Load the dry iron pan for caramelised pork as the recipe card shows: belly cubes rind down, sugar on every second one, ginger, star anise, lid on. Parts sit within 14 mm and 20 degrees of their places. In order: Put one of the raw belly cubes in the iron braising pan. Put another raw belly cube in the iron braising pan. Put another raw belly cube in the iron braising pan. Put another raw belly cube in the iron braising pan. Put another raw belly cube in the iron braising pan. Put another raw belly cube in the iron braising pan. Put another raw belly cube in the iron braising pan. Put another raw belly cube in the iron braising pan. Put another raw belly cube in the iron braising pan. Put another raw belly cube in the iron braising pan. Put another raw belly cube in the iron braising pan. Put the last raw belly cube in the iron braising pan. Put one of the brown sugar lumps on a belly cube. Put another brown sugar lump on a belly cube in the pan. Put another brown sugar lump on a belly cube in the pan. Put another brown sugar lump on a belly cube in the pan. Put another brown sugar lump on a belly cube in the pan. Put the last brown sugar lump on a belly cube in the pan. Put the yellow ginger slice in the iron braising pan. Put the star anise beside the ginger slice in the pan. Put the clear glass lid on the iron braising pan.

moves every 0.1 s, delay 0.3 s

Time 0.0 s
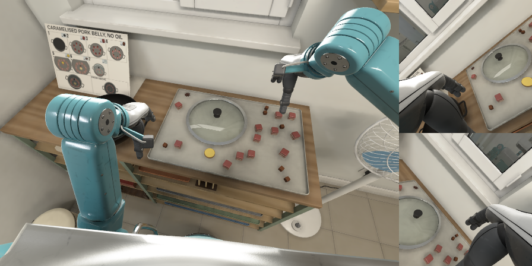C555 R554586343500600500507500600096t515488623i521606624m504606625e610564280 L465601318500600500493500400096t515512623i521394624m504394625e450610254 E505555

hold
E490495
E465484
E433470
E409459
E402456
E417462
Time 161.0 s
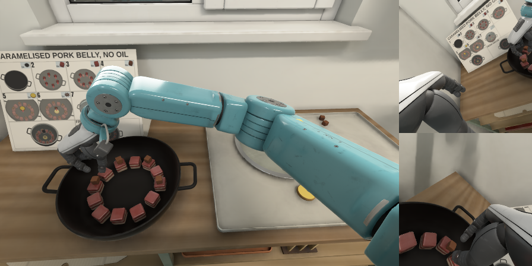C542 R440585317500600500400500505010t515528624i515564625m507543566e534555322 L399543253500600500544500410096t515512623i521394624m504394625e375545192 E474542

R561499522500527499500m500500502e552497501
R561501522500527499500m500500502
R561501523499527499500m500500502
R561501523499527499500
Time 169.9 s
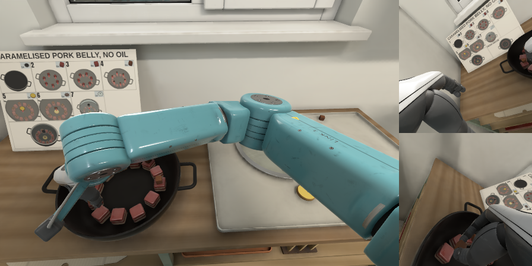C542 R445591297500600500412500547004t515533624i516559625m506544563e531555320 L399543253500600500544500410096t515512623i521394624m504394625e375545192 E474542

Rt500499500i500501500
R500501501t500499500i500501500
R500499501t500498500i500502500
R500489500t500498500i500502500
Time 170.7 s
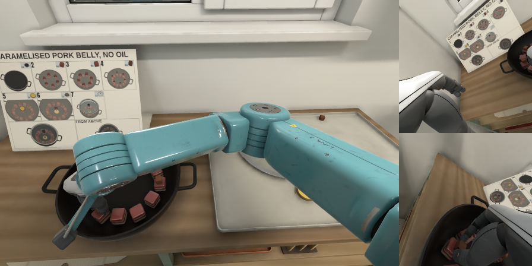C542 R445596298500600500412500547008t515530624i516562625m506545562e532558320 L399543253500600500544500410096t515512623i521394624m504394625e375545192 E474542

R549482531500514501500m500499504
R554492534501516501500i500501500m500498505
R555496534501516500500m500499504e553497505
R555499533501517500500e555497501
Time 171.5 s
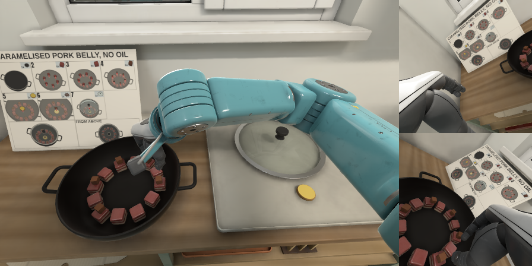C542 R478580319497600502432496573012t515527624i515567625m506542571e562550326 L399543253500600500544500410096t515512623i521394624m504394625e375545192 E474542

R556500531501517501500m500501502e551495479
R556501531501516500500e548495476
R557500530502516500500e544493473
R557500530502516500500e539492472
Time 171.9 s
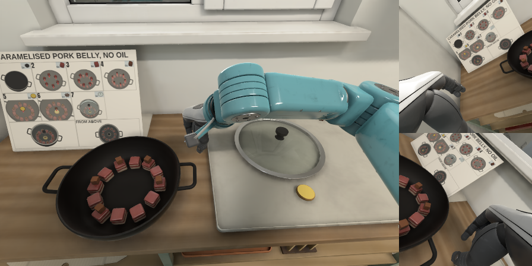C542 R501580333497600505452494587013t515527624i515567625m506543573e586549321 L398543253500600500544500410096t515512623i521394624m504394625e375546192 E474542

R557500529502517500500e536491471
R557500529502517500500
R557500528502516500500
R557500528502516500500
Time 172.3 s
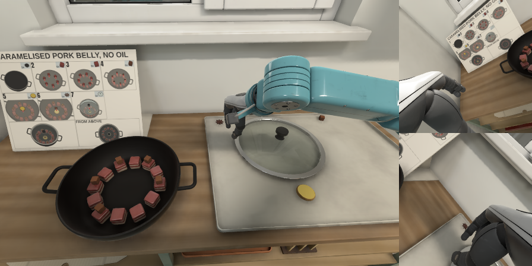C542 R526580346497600508474492596013t515527624i515567625m506543574e606546310 L398543253500600500544500410096t515512623i521394624m504394625e375545192 E474542

R557500528502516500500
R557500527502516499500
R558500527501517499500
R558500527502517499500
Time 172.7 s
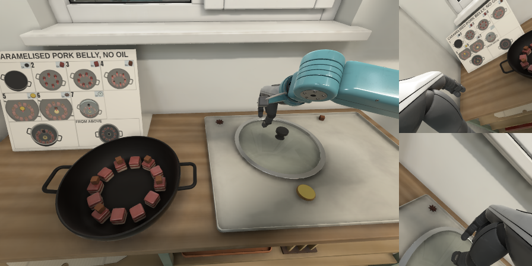C542 R550580358499599511498489599013t515527624i515567625m506544574e618543298 L399543253500600500544500410096t515512623i521394624m504394625e375545192 E474542

R558500526502516499500
R558501525502516499500
R558502525502516499500
R558504525502516499500
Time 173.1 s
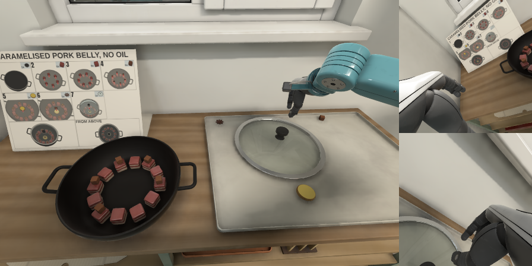C542 R575580370503599512522487597013t515527624i515567625m506544574e623540291 L399543253500600500544500410096t515512623i521394624m504394625e375545192 E474542

R555507523502516499500
R547512520502513499500
R537515515502510499500
R523517510501507499500
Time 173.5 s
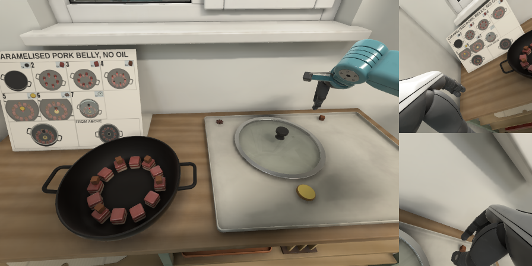C542 R600581381507599513544485589013t515527624i515567625m506544574e624540290 L399543253500600500544500410096t515512623i521394624m504394625e375545192 E474542

R511515505
R503509502
hold
hold
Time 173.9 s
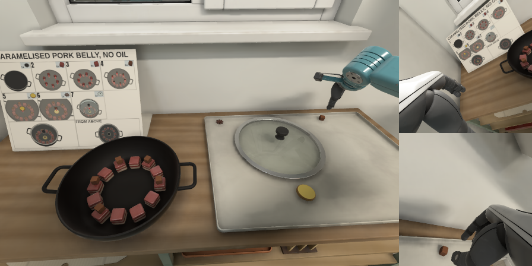C542 R616587388510599514557483580013t515527624i515567625m506544574e622542292 L399543253500600500544500410096t515512623i521394624m504394625e375545192 E474542

hold
hold
hold
hold
hold
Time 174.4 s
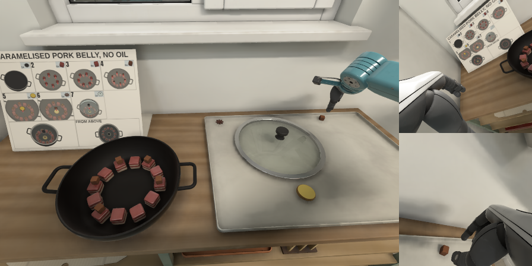C542 R617589389510599514557483580013t515527624i515567625m506544574e622542292 L399543253500600500544500410096t515512623i521394624m504394625e375545192 E474542

R501506502
R503513506500501500500
R505521509
R505525511
R504525508
R502521505t500502500i500498500
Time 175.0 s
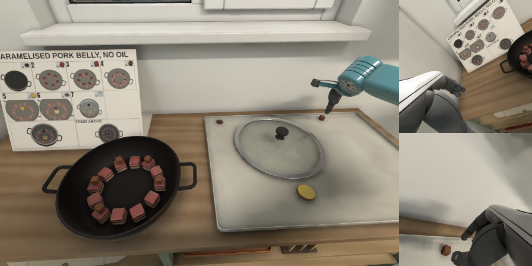C542 R618593390510599514558483580013t515527624i515567625m506544574e621543293 L399543253500600500544500410096t515512623i521394624m504394625e375545192 E474542

R501516502t500504500i500496500
R500510500i500496500
R500505499t500503500i500496500
Rt500503500i500496500
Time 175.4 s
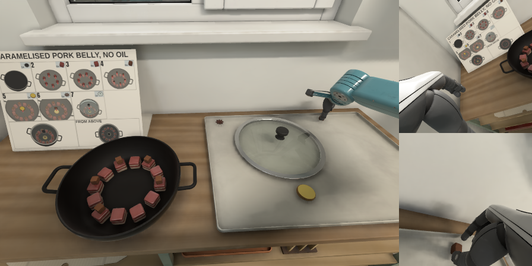C542 R619602393510599514558483580012t515528624i515567625m506544574e619546297 L399543253500600500544500410096t515512623i521394624m504394625e375545192 E474542

Ri500495500
R500500501t500503500i500495500
R500491501t501500500i500499500
R499478500500499500500t501504499i501496498m500500499
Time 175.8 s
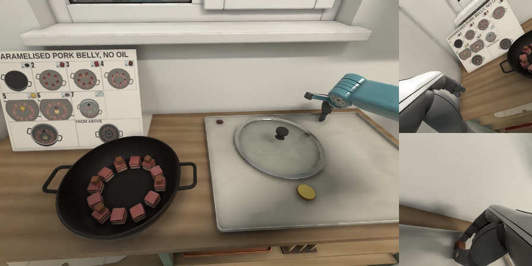C542 R619604393510599514558483580006t515531624i515562625m506544575e618547297 L399543253500600500544500410096t515512623i521394624m504394625e375545192 E474542

R492462495500496500500t501508498i502492497m500500497
R483453489500492500500t500510497i501491497
R469457480500485500500m500500497
R457468473500479500500t500510497m500500497
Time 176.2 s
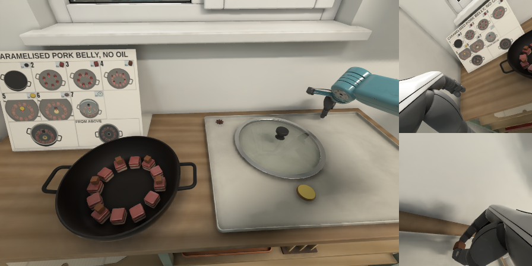C542 R619598393510599514557483580005t516532624i516559625m506544574e619546296 L399543253500600500544500410096t515512623i521394624m504394625e375545192 E474542

R450481469500476500500i502491497m500500497e513488477
R446490467499474500500m500500497e511493480
R444497467499473501500
R445499466499473501500i501491497m500500497
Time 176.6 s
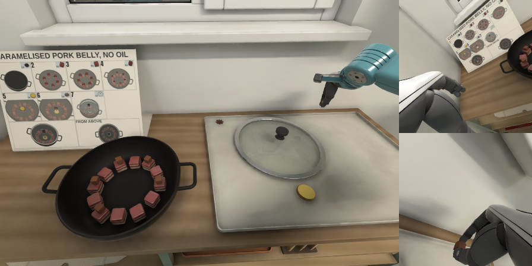C542 R604582384507598517536482591003t515533624i516559625m506544570e624539289 L399543253500600500544500410096t515512623i521394624m504394625e375545192 E474542

R444502465499473501500
R444501466499472501500m500500497
R444501466499472501500
R444500467500473501500t501509497m500500497
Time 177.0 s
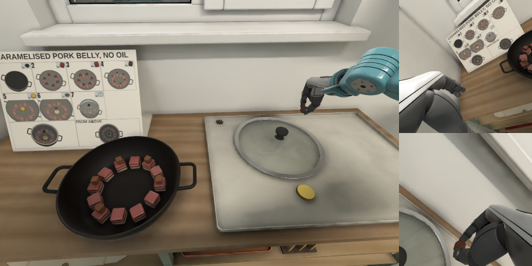C542 R581580370501598518499482598003t515533624i516559625m507544567e628537281 L398543253500600500544500410096t515512623i521394624m504394625e375546192 E474542

R444501467500473500500
R444501466499473500500
R444501466499473501500
R444500467499473501500
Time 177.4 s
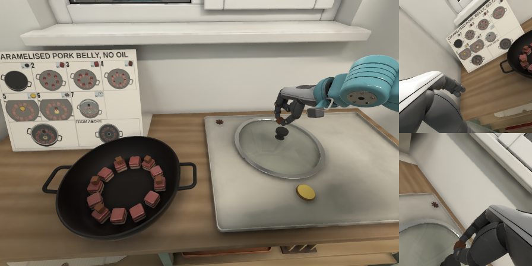C542 R557580355494598517461482590003t515533624i516559625m507544564e628536280 L398543253500600500544500410096t515512623i521394624m504394625e375545192 E474542

R444500467499473501500
R444500467500473500500
R445500467500473500500e473514537
R445501468499473500500e468513539
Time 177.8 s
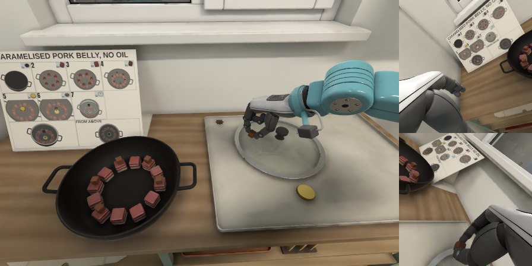C542 R534580340488599512429483569003t515533624i516559625m507544563e625539288 L398543253500600500544500410096t515512623i521394624m504394625e375545192 E474542

R445500468499473501500
R445500467500473501500
R445500467500474501500
R444501467500474500500
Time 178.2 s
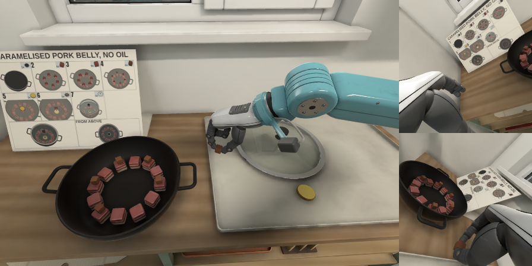C542 R510580326485599506408483536003t515533624i516559625m507544563e613545303 L399543253500600500544500410096t515512623i521394624m504394625e375545192 E474542

R445502468500474500500e440509528
R447503469500474501500e440507521
R453504473500478501500e446507515
R462506478500482500500
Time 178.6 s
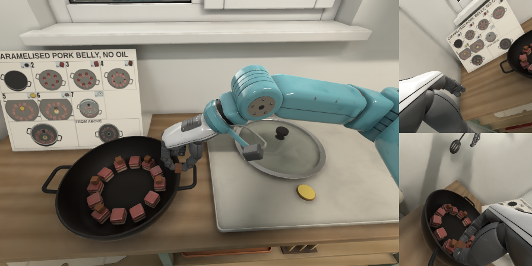C542 R486580311483599500401483498003t515533624i516559625m507544563e592551318 L399543253500600500544500410096t515512623i521394624m504394625e375545192 E474542

R474508485500488500500
R485508491500493501500t502509498m500501500
R494506496500497501500
hold
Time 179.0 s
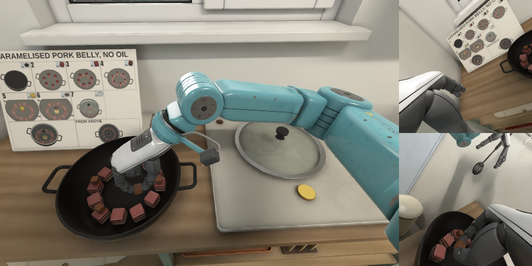C542 R468582300484599495407484468003t515533624i516559625m507544563e568554325 L399543253500600500544500410096t515512623i521394624m504394625e375545192 E474542

hold
R500500500
hold
R500504500
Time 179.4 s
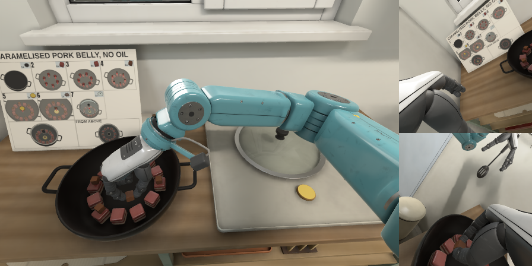C542 R465585298484599494408483464004t516533624i516559625m507545563e563556325 L399543253500600500544500410096t515512623i521394624m504394625e375545192 E474542

R500512500
R500520500
R500525500
R501524500
R500517500
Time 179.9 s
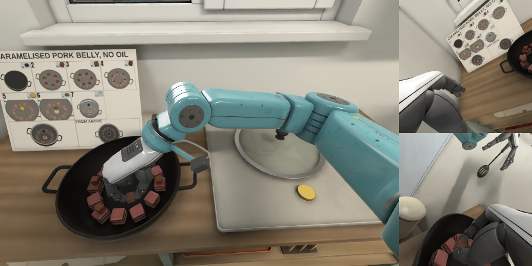C542 R465587298484599494408483464004t516533624i516559625m507545563e564557325 L399543253500600500544500410096t515512623i521394624m504394625e375545192 E474542

R500510501t500505499i500496499
R500505500t499500500i500499500
R500502500t500499500i500501500
Rt500498500i500501500
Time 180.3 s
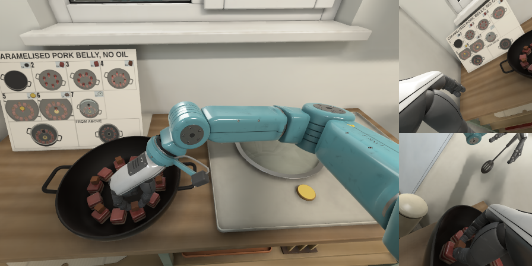C542 R465596298484599494408483464004t516533624i516559625m507545563e565562324 L399543253500600500544500410096t515512623i521394624m504394625e375545192 E474542

R500497500t500498500i500502500
R500488500t500497500i500503500
R500479500
R500473500i500503500m500498503
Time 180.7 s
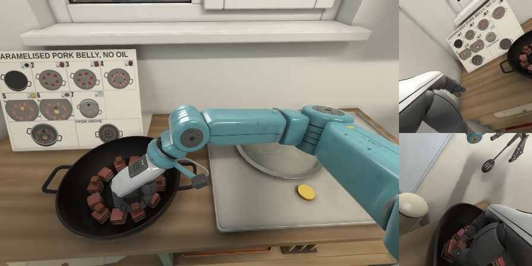C542 R465597298484599494408483464006t516531624i516561625m507545563e565563324 L399543253500600500544500410096t515512623i521394624m504394625e375545192 E474542

R500474500m500499504e498484504
R500481499m500499508e498487503
R500489500e499493501
R500495500m500500503
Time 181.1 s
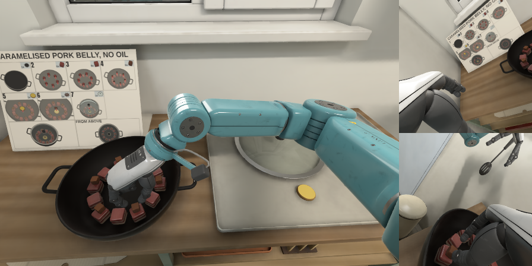C542 R465590299484598494408483464010t515529624i516564625m507544564e564559325 L399543253500600500544500410096t515512623i521394624m504394625e375545192 E474542

Rm499500502
R500500500m499500502
hold
Rt500499500i500501500m500500502
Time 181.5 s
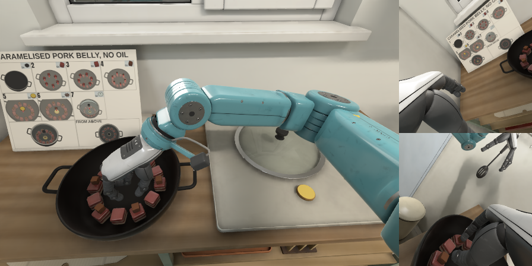C542 R465584299484599494408483464011t515528624i516565625m507543571e563555326 L398543253500600500544500410096t515512623i521394624m504394625e375546192 E474542

Rt500495501i499506501
Rt499483502i498519502
Rt500473502i499528501
Rt500469499i500532497
Rt500475496i501522496
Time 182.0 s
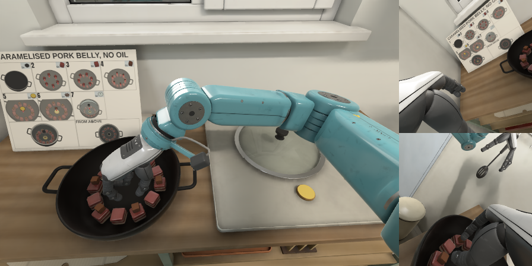C542 R465584299484599494408483464015t515526625i515569626m506543574e563555326 L398543253500600500544500410096t515512623i521394624m504394625e375546192 E474542

hold
Rt500493498
hold
Rt500501501
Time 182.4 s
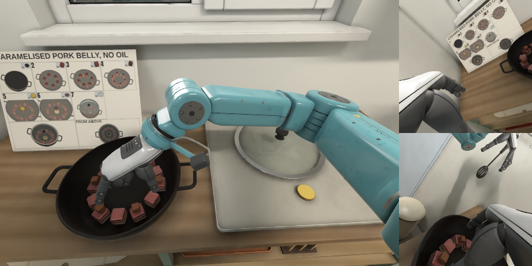C542 R465584299484599494408483464066t515492624i515604624m506543574e563555326 L398543253500600500544500410096t515512623i521394624m504394625e375546192 E474542

R501495500t500512502i500495502
R503488501t500511501i500489501
R517487503500500499500t500513501i500489502
R537494505500501498500i500489497
